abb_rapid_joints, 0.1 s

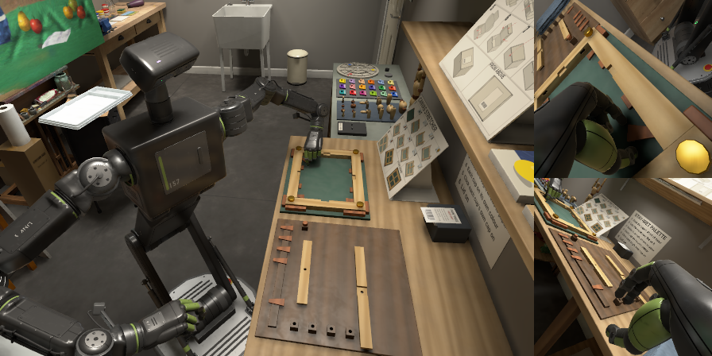R joints 41 76 -58 105 147 -52 -89, 382 -221 152, 8 50 -86, 14 85 51, 36, tips 15 22 124, 24 72 125, 6 72 125, -10 40 66, -22 39 59. L joints 101 121 -129 61 131 -84 -133, 43 635 27, 1 0 -100, -45 90 0, 19, tips 12 -23 125, 15 -70 125, 7 -44 74, -10 -40 66, -21 -39 60. Torso joints 442. Base. Camera 840 -385 926, -57 54 -61, 70 71 -3
T_ROB_R: MoveAbsJ [40.6,76.5,-58.1,105.3,146.9,-51.7,-88.9], vmax, fine, tool0;
T_ROB_R: g_MoveTo 35.7;
T_ROB_R: Set_thumb [15.1,21.6,124.0];
T_ROB_R: Set_index [23.7,72.5,125.1];
T_ROB_R: Set_middle [6.0,72.2,125.2];
T_ROB_R: Set_ring [-10.0,40.2,65.7];
T_ROB_R: Set_little [-21.7,38.9,59.3];
T_ROB_L: MoveAbsJ [100.8,120.8,-129.1,61.4,130.5,-84.4,-133.2], vmax, fine, tool0;
T_ROB_L: g_MoveTo 18.8;
T_ROB_L: Set_thumb [11.8,-22.9,124.5];
T_ROB_L: Set_index [14.5,-69.8,125.3];
T_ROB_L: Set_middle [6.7,-43.7,74.3];
T_ROB_L: Set_ring [-9.7,-39.9,66.3];
T_ROB_L: Set_little [-20.9,-38.8,59.6];
Set_torso [442.1];
Set_base [0.0,0.0,0.0];

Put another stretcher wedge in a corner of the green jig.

T_ROB_R: g_MoveTo 35.6;
T_ROB_R: Set_thumb [15.0,21.7,124.0];
T_ROB_R: Set_index [23.7,72.7,125.1];
T_ROB_R: Set_middle [6.0,72.9,125.2];
T_ROB_R: Set_ring [-10.0,40.3,65.8];
T_ROB_R: Set_little [-21.4,38.9,59.4];
T_ROB_L: MoveAbsJ [101.3,120.8,-129.8,61.2,130.6,-84.5,-133.4], vmax, fine, tool0;
T_ROB_L: g_MoveTo 13.2;
T_ROB_L: Set_thumb [16.8,-28.9,123.5];
T_ROB_L: Set_index [14.6,-70.2,125.8];
T_ROB_L: Set_middle [6.6,-43.7,73.5];
T_ROB_L: Set_ring [-9.7,-40.0,65.5];
T_ROB_L: Set_little [-20.7,-38.8,59.7];
Set_base [0.0,-0.1,0.0];
